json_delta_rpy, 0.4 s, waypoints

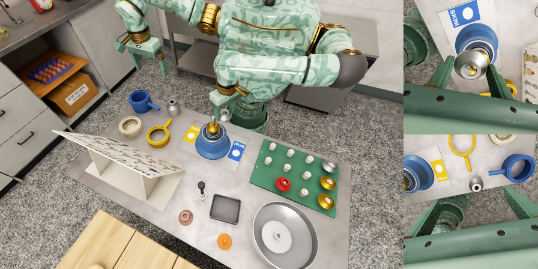R 440 -332 324, -1 1 -100, 0 -100 -1, 110. L 455 -20 227, -1 0 -100, 87 -50 -1, 57. Base. Camera 900 115 758, -50 -27 -82, -42 90 -4

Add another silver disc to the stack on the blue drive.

{"right": {"position": {"x": -0.1, "y": 0.2, "z": 0.1}, "rotation": {"roll": 0.1, "pitch": 0.0, "yaw": 0.0}}, "left": {"position": {"x": 8.6, "y": -40.2, "z": -2.7}, "rotation": {"roll": -0.4, "pitch": -0.5, "yaw": -0.1}, "grip": 0.43}}
